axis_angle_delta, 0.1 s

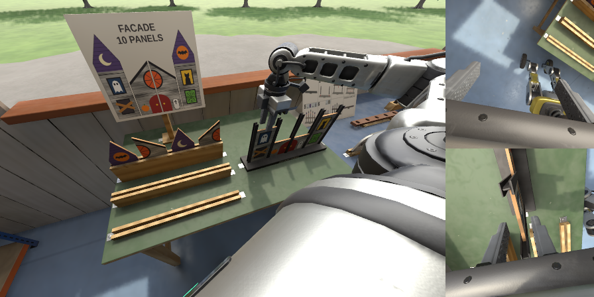R 351 -426 221, 0 0 -100, -95 32 0, 33. L 401 331 559, 0 0 -100, 0 -100 0, 110. Base. Head -37 47. Camera 104 -48 550, 55 -41 -73, -60 -80 0

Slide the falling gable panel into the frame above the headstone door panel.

right position: 0.9 2.0 4.1; rotation: -0.34 0.91 0.24 0.2
left position: 0.0 0.0 0.0
base: 0.0 0.0 0.0
